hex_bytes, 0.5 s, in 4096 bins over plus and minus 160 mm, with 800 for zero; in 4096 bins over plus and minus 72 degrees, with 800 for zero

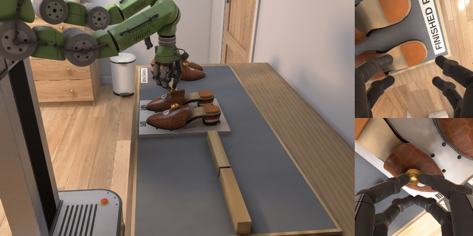R -30 460 1087, 1 100 0, -65 0 -76, 11, tips 18 -13 145, 18 14 145, -18 6 144, -18 -6 144. L -88 438 1496, 0 100 0, -95 0 30, 61, tips 19 38 146, 18 -38 146, -18 -39 147, -18 38 147. Base. Camera 565, 0 48 88, 100 -1 0

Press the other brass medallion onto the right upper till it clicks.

8087FC7A9800800800FFF8008008008008008008008008008008008007FF80180080080080084C800800800800800800800800800800800800800800800
